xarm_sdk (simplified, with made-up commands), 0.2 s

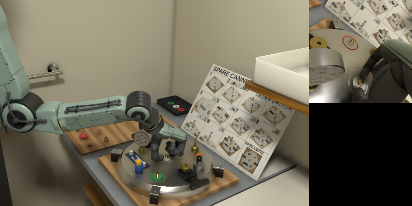R 202 -519 56, 0 0 -100, 67 -74 0, 13, tips 22 34 129, 24 78 131, 8 54 76, -13 52 68. Base. Camera -766 -605 696, 90 13 -41, 15 -99 3
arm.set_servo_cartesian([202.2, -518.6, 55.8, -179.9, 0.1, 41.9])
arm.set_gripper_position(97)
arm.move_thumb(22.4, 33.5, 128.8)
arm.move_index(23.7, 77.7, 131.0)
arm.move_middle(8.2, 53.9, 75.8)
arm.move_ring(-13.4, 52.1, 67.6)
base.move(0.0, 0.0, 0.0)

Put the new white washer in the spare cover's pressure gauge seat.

arm.set_servo_cartesian([202.3, -518.6, 55.9, -180.0, 0.1, 41.9])
arm.set_gripper_position(72)
arm.move_thumb(22.4, 34.5, 128.8)
arm.move_index(23.7, 74.7, 130.0)
arm.move_middle(8.2, 53.8, 76.0)
arm.move_ring(-13.4, 51.5, 67.9)
base.move(-0.3, 0.0, 0.0)
